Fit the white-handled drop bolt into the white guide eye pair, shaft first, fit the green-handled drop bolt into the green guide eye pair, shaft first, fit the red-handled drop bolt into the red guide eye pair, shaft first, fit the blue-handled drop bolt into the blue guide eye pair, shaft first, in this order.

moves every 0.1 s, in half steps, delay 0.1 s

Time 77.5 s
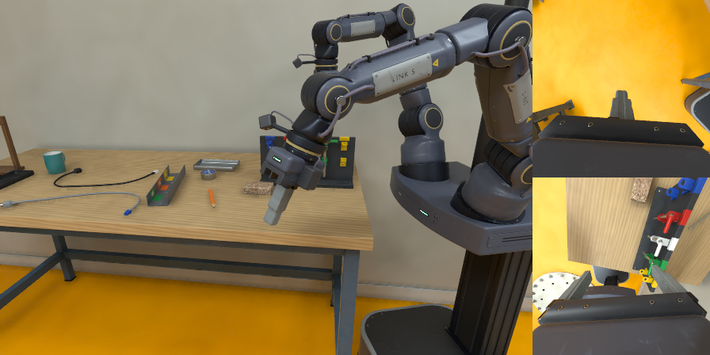C521 R543548514500600500483500599110e609482560 L502571379459591490558534574000e597497409

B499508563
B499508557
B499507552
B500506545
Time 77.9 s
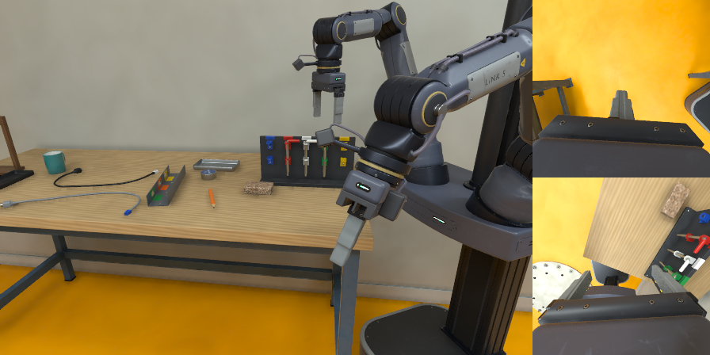C521 R542548488500600500464500593110e596482545 L528571348462591483543534584000e617497395

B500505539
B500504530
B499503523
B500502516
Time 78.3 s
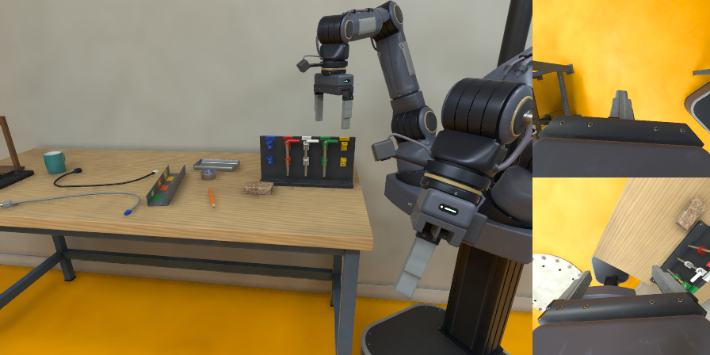C521 R543548476500600500455500589110e591482538 L543571335464591479535534587000e627497390

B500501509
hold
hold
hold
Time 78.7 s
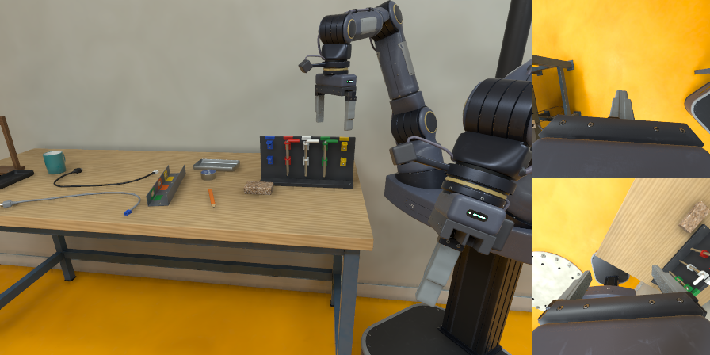C521 R543548474500600500454500589110e590482536 L545571333464591478533534588000e629497389

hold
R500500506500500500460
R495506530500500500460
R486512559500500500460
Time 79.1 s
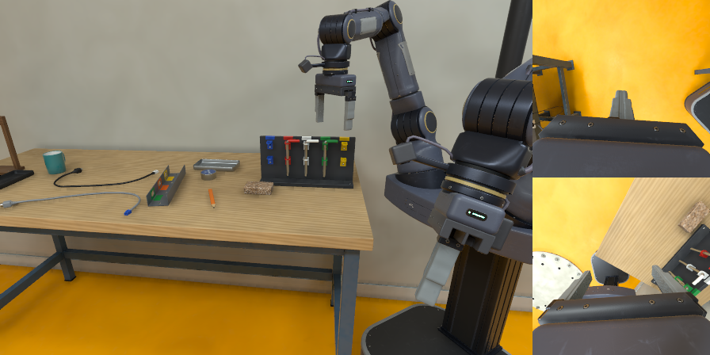C521 R543549475500600500454500589110e590482536 L545571333464591478533534588000e629497389

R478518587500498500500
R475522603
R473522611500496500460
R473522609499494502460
